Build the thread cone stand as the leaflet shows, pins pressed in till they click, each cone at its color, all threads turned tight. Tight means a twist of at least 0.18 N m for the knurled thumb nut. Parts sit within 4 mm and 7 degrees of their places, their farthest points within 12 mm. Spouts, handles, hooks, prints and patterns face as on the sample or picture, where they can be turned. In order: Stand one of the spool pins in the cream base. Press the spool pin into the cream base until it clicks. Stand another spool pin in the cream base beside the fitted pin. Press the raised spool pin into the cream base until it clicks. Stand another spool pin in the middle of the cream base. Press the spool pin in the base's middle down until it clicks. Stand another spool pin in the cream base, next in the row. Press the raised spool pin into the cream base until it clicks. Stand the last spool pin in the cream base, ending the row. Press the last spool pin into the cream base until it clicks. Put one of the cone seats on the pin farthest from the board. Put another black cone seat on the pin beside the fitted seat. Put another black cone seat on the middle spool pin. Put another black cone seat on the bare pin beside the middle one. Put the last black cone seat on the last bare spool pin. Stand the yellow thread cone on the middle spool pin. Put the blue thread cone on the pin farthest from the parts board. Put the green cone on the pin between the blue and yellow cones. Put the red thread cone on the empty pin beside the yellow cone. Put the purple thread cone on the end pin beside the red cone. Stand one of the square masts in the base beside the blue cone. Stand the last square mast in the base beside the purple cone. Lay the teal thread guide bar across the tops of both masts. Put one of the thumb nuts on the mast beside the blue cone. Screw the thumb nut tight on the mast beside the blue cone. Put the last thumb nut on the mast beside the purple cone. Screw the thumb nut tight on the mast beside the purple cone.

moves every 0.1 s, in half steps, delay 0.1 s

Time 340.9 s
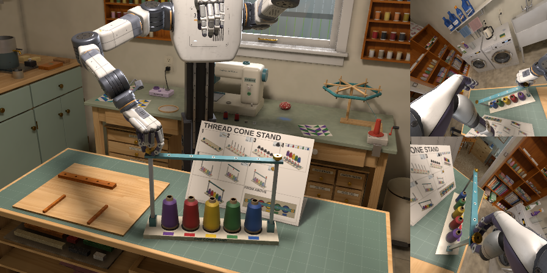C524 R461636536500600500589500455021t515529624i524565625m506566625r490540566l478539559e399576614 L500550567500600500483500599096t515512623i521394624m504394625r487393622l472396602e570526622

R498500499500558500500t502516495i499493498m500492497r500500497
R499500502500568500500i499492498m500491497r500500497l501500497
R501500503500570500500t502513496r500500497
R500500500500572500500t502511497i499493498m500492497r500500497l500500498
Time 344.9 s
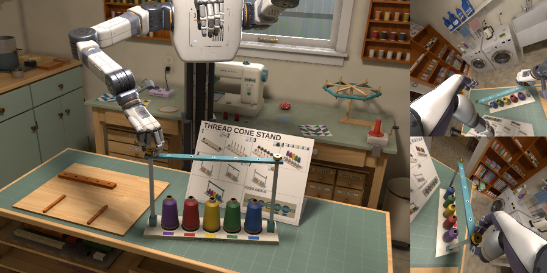C524 R461636535499600500580500440031t515524624i524570625m506570626r490540566l479539560e396573615 L500550567500600500483500599096t515512623i521394624m504394625r487393622l472396602e570526622

R501498498499474497500
Rt500504500i500496500m500494500
Rt500504500i500496500m500494500
R499500502t500504500i500496500m500499499
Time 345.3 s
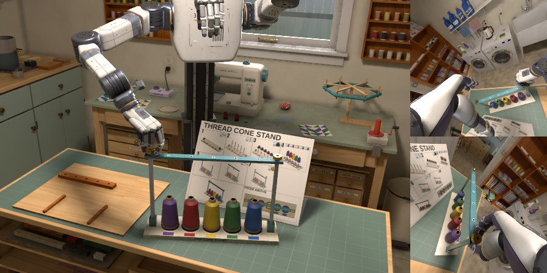C524 R462636535501600500589499454022t515528624i524565625m506565626r490540566l479539560e399576614 L500551567500600500483500599096t515512623i521394624m504394625r487393622l472396602e570526622

Rt500501500i499500500m500498499
R500502500t500507498i499498499m500495498r500500499l500500499
Rt501512496i499495498m500492497r500500497l500500497
hold
Rt501512497i499495499r500500497l501501497
Rr500500497
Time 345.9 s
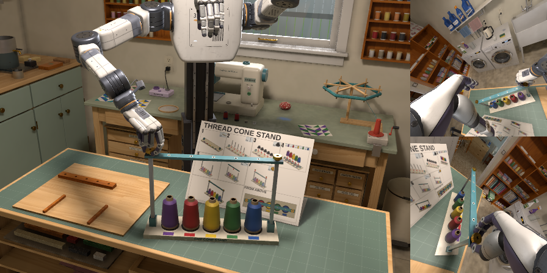C524 R462636535501600500589499454019t515529624i524563625m506563625r490540563l478539557e399576614 L500550567500600500483500599096t515512623i521394624m504394625r487393622l472396602e570526622

R498502499l501501498
Rr500500497l500500498
hold
R500502500502502501500r500501497l500500498e498488499
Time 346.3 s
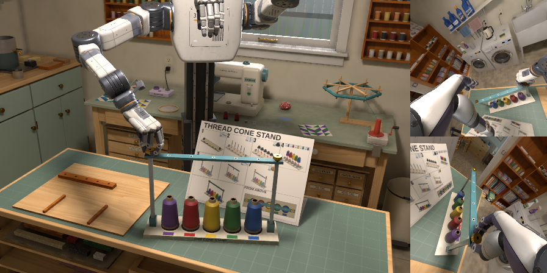C524 R461636535501600500589499454019t515529624i523563625m506563625r490540560l479540554e399576614 L500550567500600500483500599096t515512623i521394624m504394625r487393622l472396602e570526622

R500500500502520501500e490486505
R498500499499546502500t501513497i499494499r500501498l500501498
R497502501499562502500t501511497i500495499m500493498r500501499
R499502502500568500500r500501499
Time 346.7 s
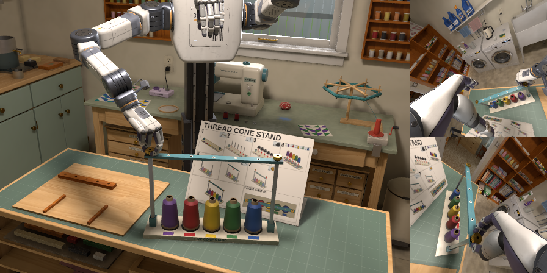C524 R461636535500600500580500440019t515529624i524564625m506563625r490541557l478541552e397573615 L500550567500600500483500599096t515512623i521394624m504394625r487393622l472396602e570526622

R499502502500570500500t501512497i499494498r500501499
R498502499500572500500t501514496i498493498m499491497r500501499
R499502497500578500500t502516495r500502499
R498502496500582500500
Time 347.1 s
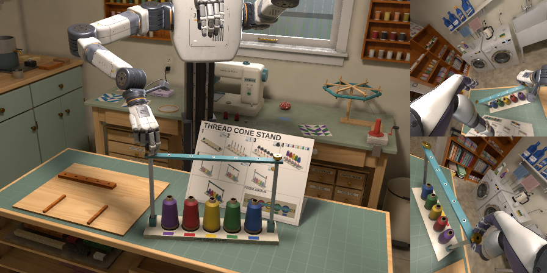C524 R461636535499600500541500409018t515530624i524563625m506563626r490542556l478541551e395570616 L500550567500600500483500599096t515512623i521394624m504394625r487393622l472396602e570526622

R497502498500592500500i499492497
R498502499500604500500
R498502499500610500500t501514496i499493498m500493497e575516458
R498502499500612500500t501516495i498492498m500492497
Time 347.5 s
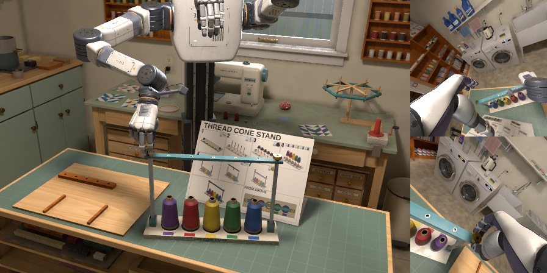C524 R461637535500600500475500403018t515530624i525563625m506562625r490543556l478541551e403574611 L500550567500600500483500599096t515512623i521394624m504394625r487393622l472396602e570526622

R498500499500610500500
R497500501502610501500e598514466
R497502501502612501500t501514496i498493498m500493497
R499500502502610501500t501513496i499494498m500495497
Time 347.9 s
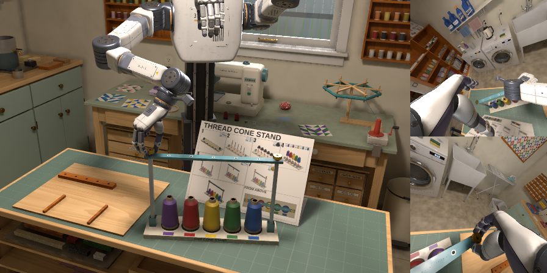C524 R461637535501600500412501453018t515529624i524563625m506562625r490543556l478541551e422578603 L500551567500600500483500599096t515512623i521394624m504394625r487393622l472396602e570526622

R499500502502592501500t501512497i499495498m500496498
R499502502501566503500t501511497
R499500502499538502500t501504499i499498500m500498500
R497500501t501499500i500501500m500500501
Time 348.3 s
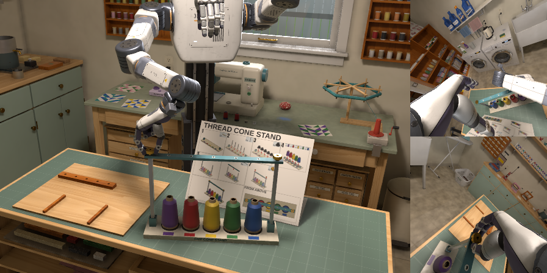C524 R461637535500600500402500518018t514529624i524563625m506562625r490543556l478541551e442579599 L500550567500600500483500599096t515512623i521394624m504394625r487393622l472396602e570526622

R498500499500498500500t501497500i500503500m500502500
R502502497500492500500t501496500i500505500m500504499
R502502497500474500500t500495500i500505500m500508499r500498504l500499501
R501500498500450500500t500498500m500506500r500499503l501498505e445496505
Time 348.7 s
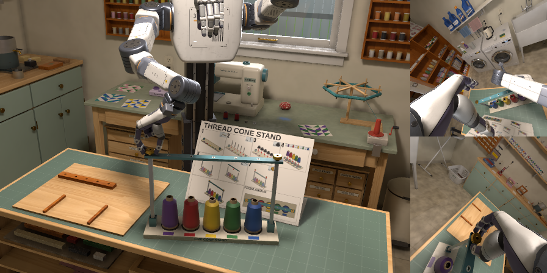C524 R461637535500600500402500522024t515526624i524566625m506565625r490543556l478541551e443579599 L500550567500600500483500599096t515512623i521394624m504394625r487393622l472396602e570526622

R500500500500424500500m500503500r500498507
R499498502500406500500i499501500r500499504
R498500503500396500500r499500503l500500502e398484522
R498500503501394498500r500500502l500500502
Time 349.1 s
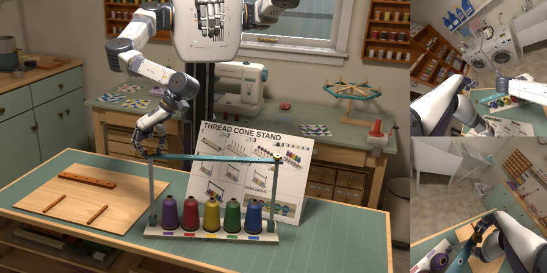C524 R462637535499600500405499469031t515524624i524570625m506570625r490541562l479539556e428579601 L500551567500600500483500599096t515512623i521394624m504394625r487393622l472396602e570526622

R499500502501392498500r500500502
R500500500500394500500r500500502l500500502e407480540
R501500498498394499500r500500502
R501498498499392497500r500499501
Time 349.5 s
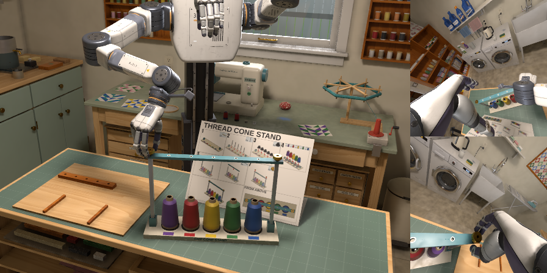C524 R461637535499600501455500411031t515524624i523570625m506570625r490541564l478539558e408575608 L500550567500600500483500599096t515512623i521394624m504394625r487393622l472396602e570526622

R500498500499402497500r500499501e445482533
R498498499501412498500e466474519
R499498497501420498500
R499498494499426497500
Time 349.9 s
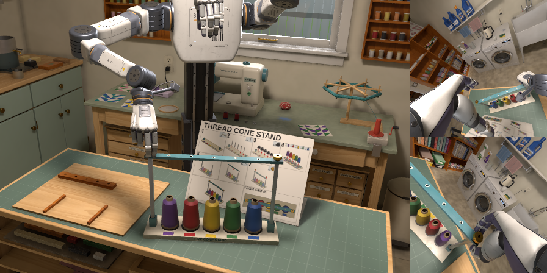C524 R461637536499600501526501404031t515524624i523570625m506570625r490540566l478539559e396570615 L500550567500600500483500599096t515512623i521394624m504394625r487393622l472396602e570526622

R499498494499432497500
R498498496500434500500
R499500497500430500500
R501500498498426499500e530536486
